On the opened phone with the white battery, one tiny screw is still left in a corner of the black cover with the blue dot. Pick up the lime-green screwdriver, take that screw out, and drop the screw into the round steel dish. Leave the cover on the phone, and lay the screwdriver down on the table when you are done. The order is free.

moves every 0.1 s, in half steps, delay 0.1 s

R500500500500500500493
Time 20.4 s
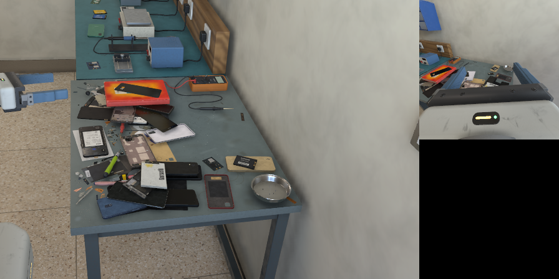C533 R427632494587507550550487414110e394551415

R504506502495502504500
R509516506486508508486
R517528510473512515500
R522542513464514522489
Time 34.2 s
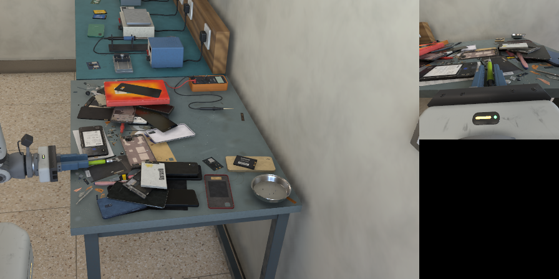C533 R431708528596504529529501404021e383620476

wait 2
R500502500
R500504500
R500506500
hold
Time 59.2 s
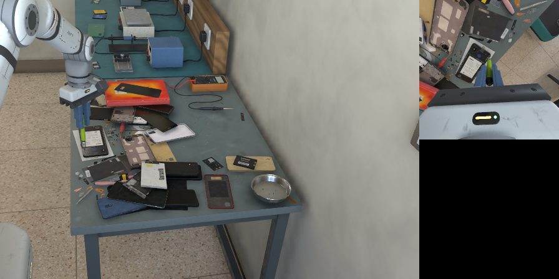C533 R427686539500600500456500410013e416582459

R500504500501378502500
R500504500501378502500
R500504500500378503500
R500504500500378503500
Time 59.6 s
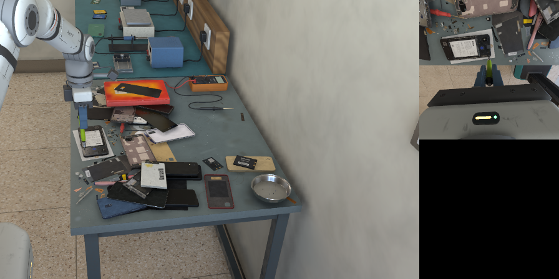C533 R427686539500600500543500410013e416582459

R500506500501386502500
R500504500501428502500
R500504500500472500500
hold
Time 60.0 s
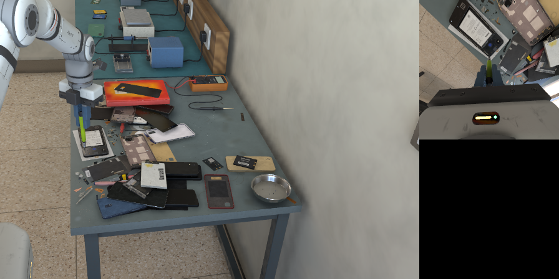C533 R427686539500600500593500463013e416582459

hold
R500500500
R500498500500508500500
R498496501502550499500
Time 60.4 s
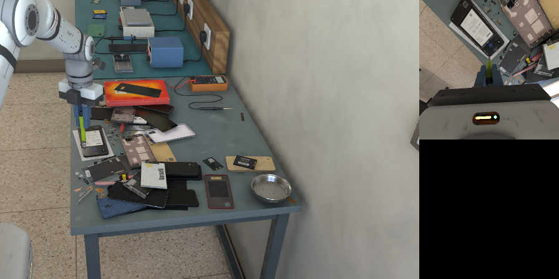C533 R427686539500600500593500464013e416582459

R498496501502594499500
R500498500500614497500
R500500500499620498500
R500500500499620498500
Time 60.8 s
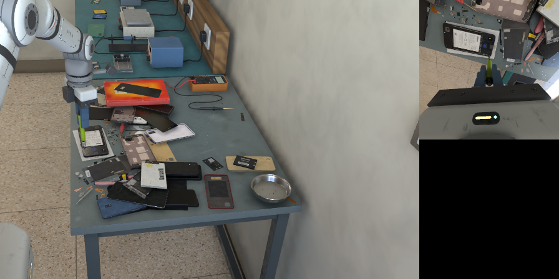C533 R427685539500600500550500413013e416582459

R500500500500620497500
R500500500500620497500
R500500500500620497500
R501500502499620498500
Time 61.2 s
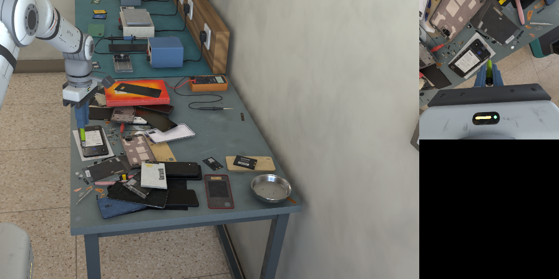C533 R427685539500600500464500407013e416582459

R500500500499620498500
R500500500500620497500
R500498500500620497500
R500498500502620499500
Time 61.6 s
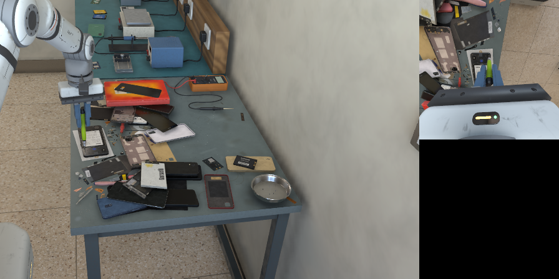C533 R427685539500600500405500470013e416582459

R500500500502622499500
R500500500499622498500
R500500500499620498500
R502500499500620497500
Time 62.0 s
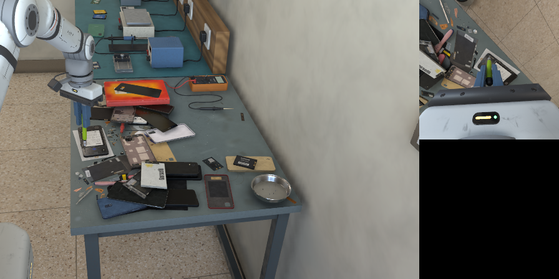C533 R427685539500600500417500556013e416582459

R502500499500620497500
R500498500500620497500
R500500500500620497500
R499500498502620499500
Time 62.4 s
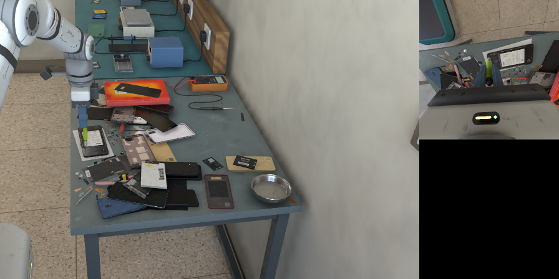C533 R427685539500600500492500600013e416582459

R500500497502620499500
R502498499500620497500
R500498500500620497500
R498500501500622497500
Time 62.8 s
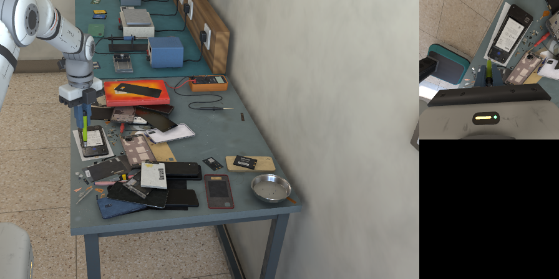C533 R427685539500600500573500569013e416582459

R500500500499614498500
R500500500500570500500
R500500500500526500500
hold
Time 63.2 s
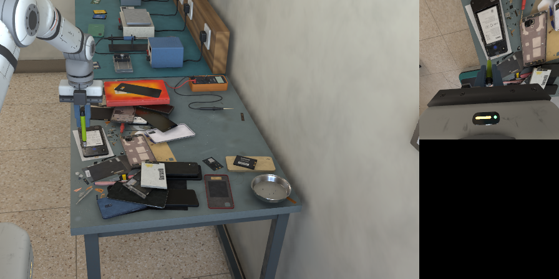C533 R427685539500600500599500511013e416582459

hold
R500500497
hold
R502502499
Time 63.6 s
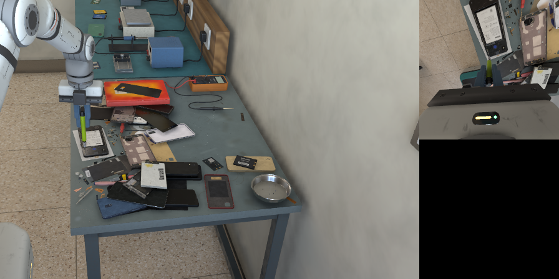C533 R427685539500600500600500510013e416582459

R500504500500492500500
R500504500500450500500
R500504500501406502500
R500504500500384503500
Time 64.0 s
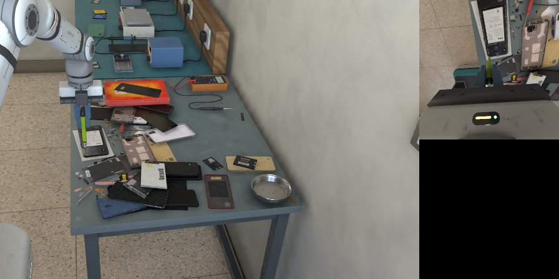C533 R427686539500600500594500534013e416582459

R500504500500378503500
R500504500500378503500
R500504500500378503500
R500504500500378503500
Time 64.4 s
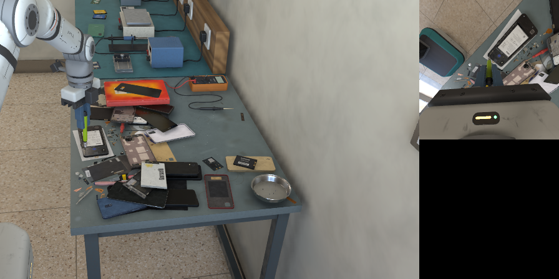C533 R427686539500600500533500594013e416582459

R500504500500378503500
R500504500500378503500
R500504500500378503500
R500504500500378503500
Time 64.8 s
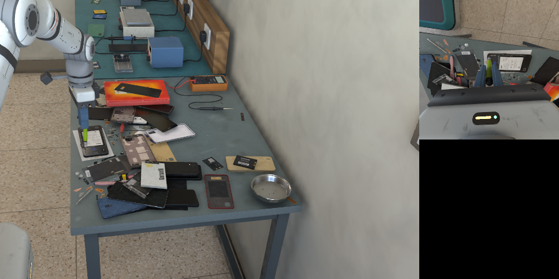C533 R427686539500600500447500585013e417582459

R500504500500378503500
R500504500501378502500
R500504500501378502500
R500504500500378503500
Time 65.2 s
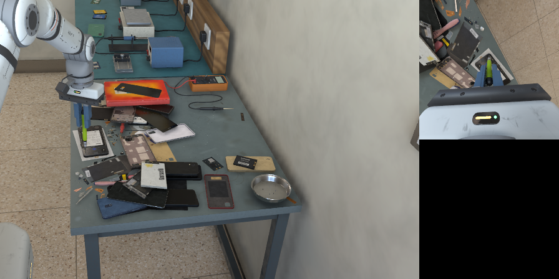C533 R427686539500600500401500511013e417582459

R500504500498378501500
R500504500501378502500
R499504498501378502500
R500504500501380502500
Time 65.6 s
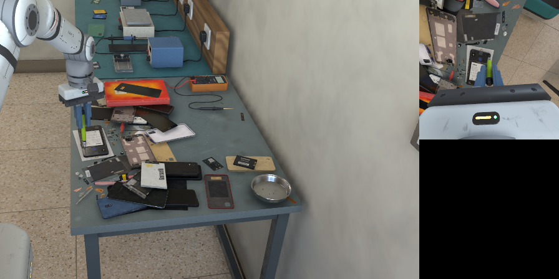C533 R427686539500600500429500430013e417582459

R500504500498378501500
R500504500498378501500
R500504500501378502500
R500504500501378502500
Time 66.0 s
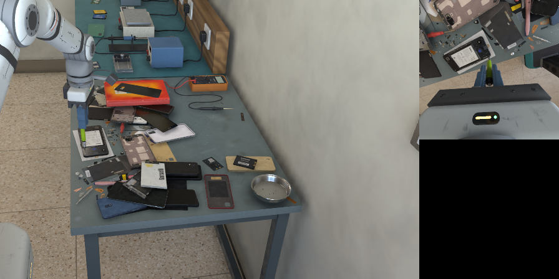C533 R427686539500600500510500401013e416582459

R500504500500378503500
R500504500500378503500
R500504500501386502500
R500504500501428502500
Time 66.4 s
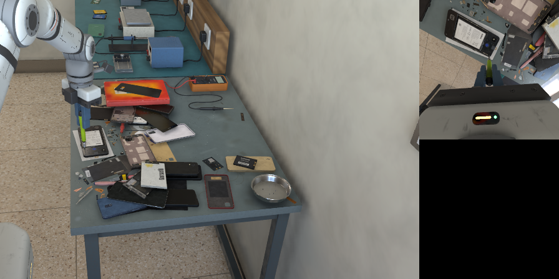C533 R427686539500600500584500446013e416582459

hold
R500504500500494500500
hold
hold
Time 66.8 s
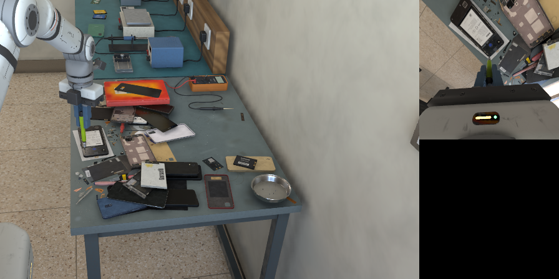C533 R427686539500600500594500465013e416582459

R500500500
R500496500500508500500
R500496500500550500500
R500496500502594499500
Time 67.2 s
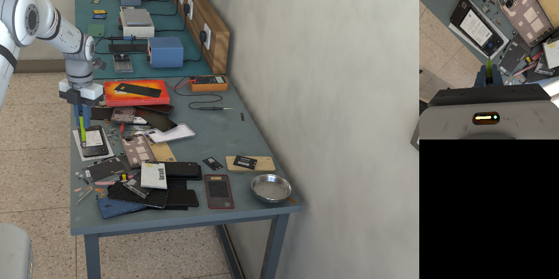C533 R427685539500600500591500459013e416582459

R500498500500616497500
R500498500500620497500
R498500501499620498500
R500500500499620498500
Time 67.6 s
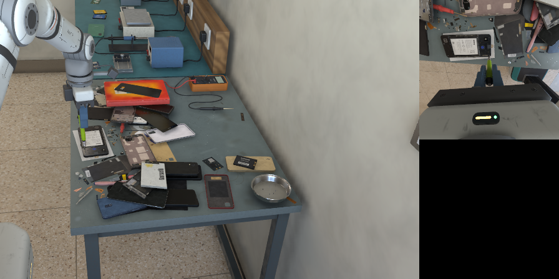C533 R427685539500600500529500404013e416581458

R500500500500620497500
R499498498500620497500
R497498500499620498500
R500500500499620498500
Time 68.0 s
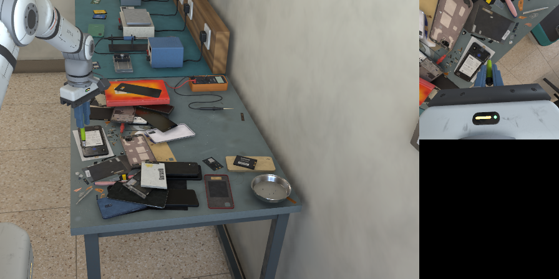C533 R427685539500600500444500417013e416581458

R501500502500620497500
R500500500500620497500
R500500500500620497500
R501500502499620498500
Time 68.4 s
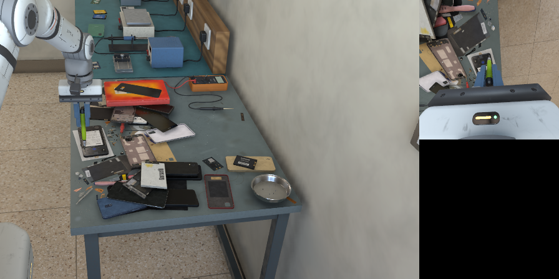C533 R427685539500600500400500492013e416582459

R501500502502622499500
R500500500502622499500
R500498497500620497500
R502498499499620498500
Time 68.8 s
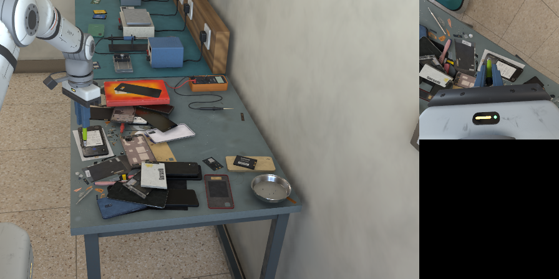C533 R427685539500600500432500573013e416582459

R500500500500620497500
R500500500500620497500
R500500500502620499500
R502500499502620499500
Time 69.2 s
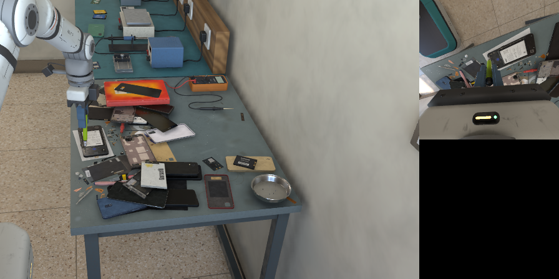C533 R427685539500600500515500599013e416582459

R502500499500620497500
R500498500500622497500
R500498500500622497500
R500498500499612498500
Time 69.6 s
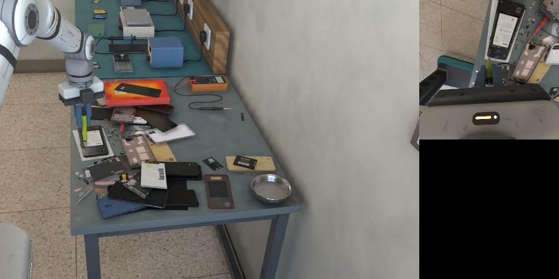C533 R428685539500600500587500550013e416582459

R500500500500570500500
R500500500500526500500
R499500498
hold
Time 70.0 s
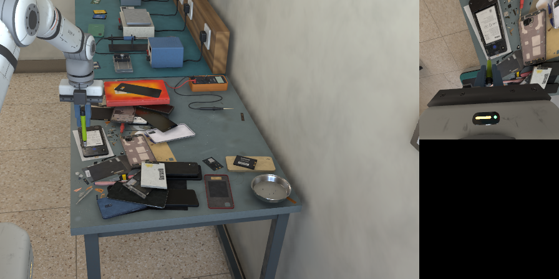C533 R428685539500600500600500509013e417582459

hold
hold
R500504500
R500506500500492500500
R500506500500450500500
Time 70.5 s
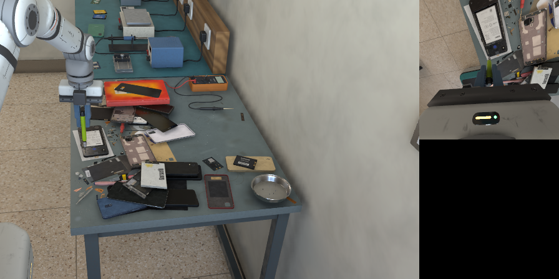C533 R427686539500600500599500510013e416582459

R500504500501406502500
R501504502500384503500
R501504502500380503500
R501504502501378502500
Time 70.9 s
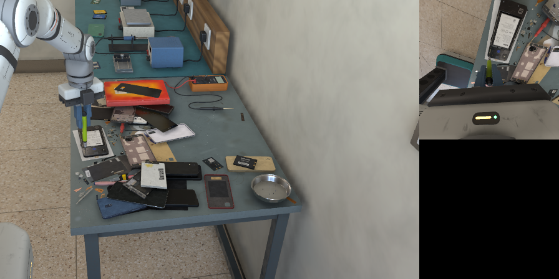C533 R427686539500600499571500570013e417582459

R500504500501378502500
R500504500501378502500
R501504502500378503500
R501504502500378503500
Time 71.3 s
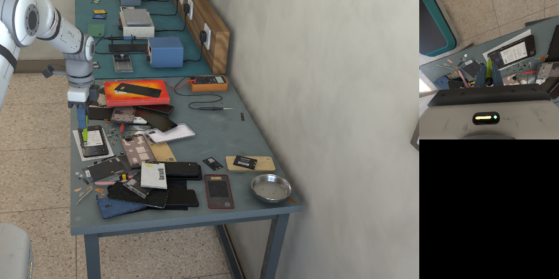C533 R427685539500600500489500599013e416582459

R501504502501378502500
R500504500501380502500
R500504500501380502500
R500504500501378502500
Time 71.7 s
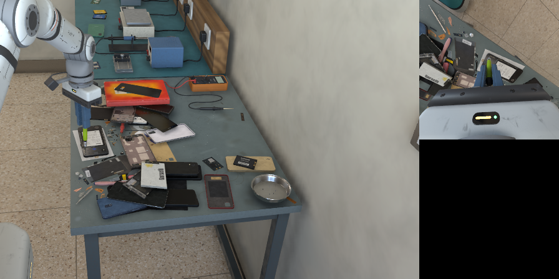C533 R427686539500600500416500554013e417582459

R500504500501378502500
R500504500500378500500
R498504501500378500500
R500504500498378501500
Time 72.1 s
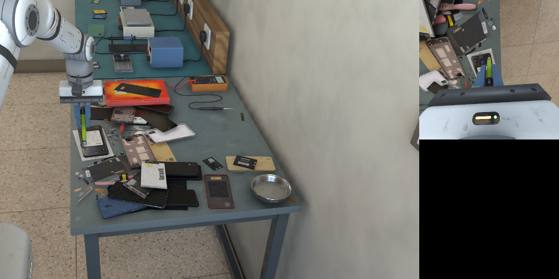C533 R427685539500600500405500468013e417582459

R500504500500378503500
R502504499501378502500
R502504499501378502500
R500504500501378502500
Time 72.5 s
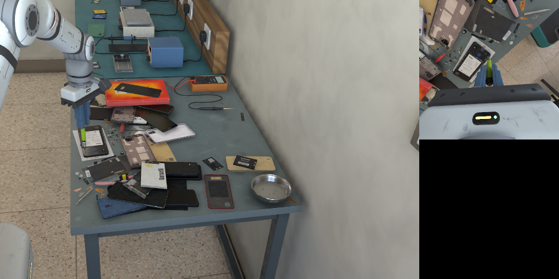C533 R427685539500600500466500406013e416582459

R500504500501378502500
R500504500501378502500
R500504500501380502500
R503504500501380502500
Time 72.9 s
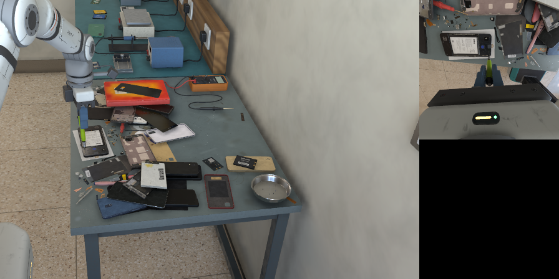C533 R427685539500600500553500415013e416582459

R503504500501386502500
R501504502501428502500
R500504500500472500500
hold
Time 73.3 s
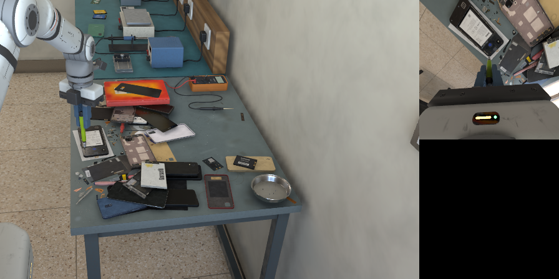C533 R427685539500600500593500464013e417582459

hold
R500500500
R500496500500508500500
R500496500500550500500
R500496500500594497500
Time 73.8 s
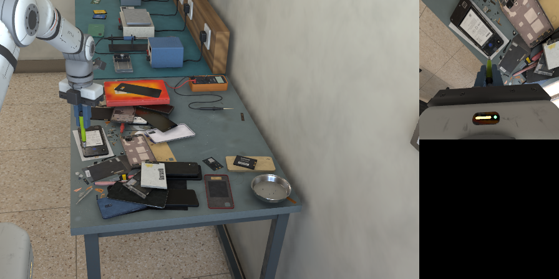C533 R427685539500600500593500463013e416582459

R500498500500616497500
R497498500500620497500
R498498501500620497500
R498500501500620497500
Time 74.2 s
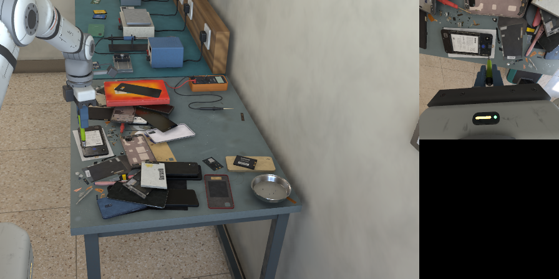C533 R427685539500600500539500408013e416581458

R498500501499620498500
R500500500499620498500
R500500500500620497500
R500500500500620497500
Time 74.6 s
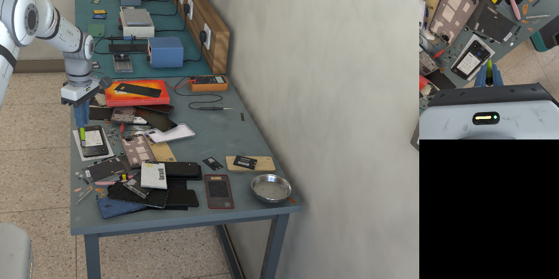C533 R427685539500600500453500412013e416582459

R498500501502620499500
R501500502502620499500
R501500502499620498500
R501498502499620498500
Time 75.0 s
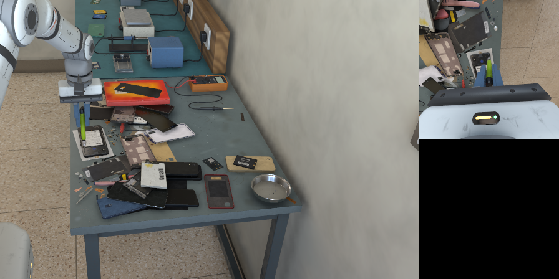C533 R427685539500600500402500481013e416582459

R500500500500622497500
R502500499500622497500
R500500500500620497500
R501500502502620499500
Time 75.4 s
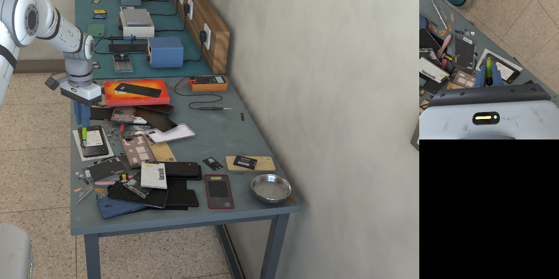C533 R427685539500600500424500566013e416582459

R502500499502620499500
R502498499499620498500
R502498499499620498500
R500500500500620497500
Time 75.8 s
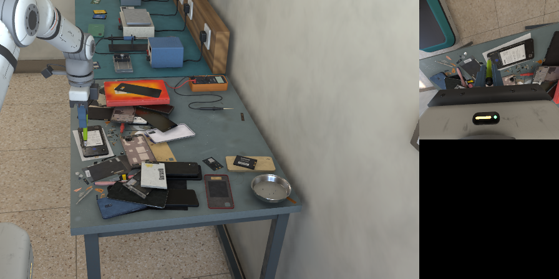C533 R427685539500600500504500600013e416582459

R500500497500620497500
R499500498500620497500
R500500497500620497500
R499498498500612497500
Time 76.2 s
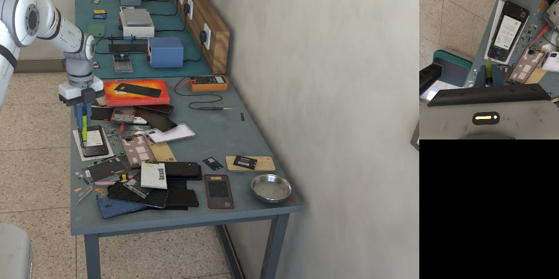C533 R427685539500600500580500560013e416582459

R500498500502572499500
hold
R500500500500504500500
hold
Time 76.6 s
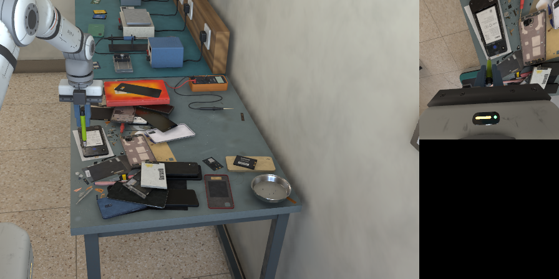C533 R427685539500600500600500510013e416581459

hold
R502500499
R500502497
R500504497
R500504500500492500500
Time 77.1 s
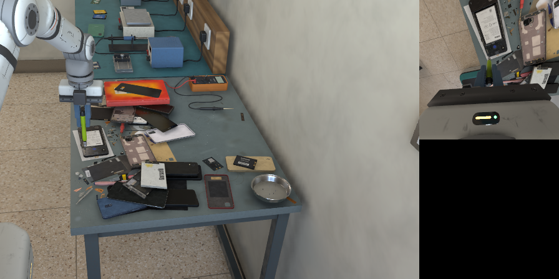C533 R428685539500600500600500510013e416582459

R500504500500452500500
R500504500500406503500
R500504500500384503500
R501504502500378503500
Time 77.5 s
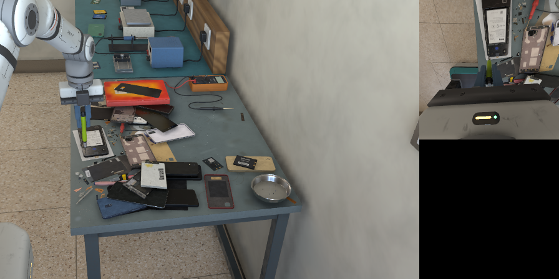C533 R427685538500600500590500543013e417582459

R500504500500378503500
R500504500500378503500
R500504500501378502500
R500504500501378502500
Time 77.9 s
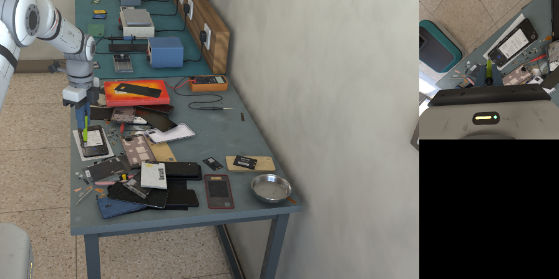C533 R428685539500600500523500597013e417582459

R500504500500378503500
R500504500498378501500
R500504500498378501500
R500504500500378503500
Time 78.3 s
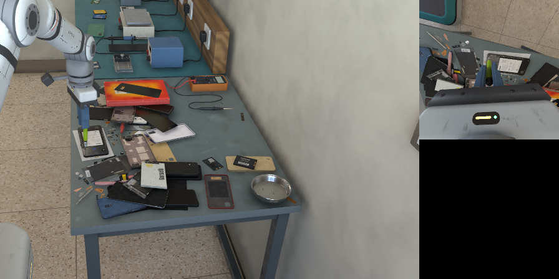C533 R428685539500600500438500579013e417582459

R500504500500378503500
R500504500501378502500
R499504498501378502500
R500504500500378500500
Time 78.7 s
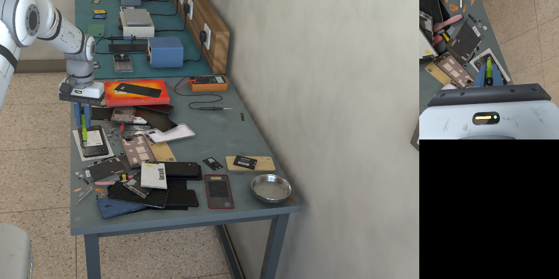C533 R427685539500600500400500501013e417582459

R500504500498378501500
R500504500498378501500
R499504498500378503500
R499504498501378502500
